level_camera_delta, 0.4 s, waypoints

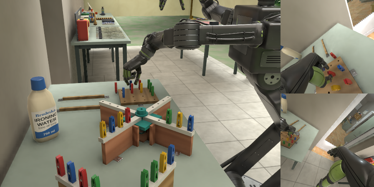R 176 81 1443, 0 100 0, -100 0 1, 96, tips 15 -12 123, 21 106 124, 4 106 125, -13 107 122, -28 104 102. L -40 398 1121, -1 100 1, 98 1 21, 10, tips 15 -29 124, 15 -65 125, 7 -43 74, -10 -40 66, -21 -39 60. Base. Camera 464, 0 38 93, 100 0 0

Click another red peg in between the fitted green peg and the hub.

R500500500500500500500t500500500 L500517500500500500491t500493500i500507500m500500500r499500500l500500499 B500500500
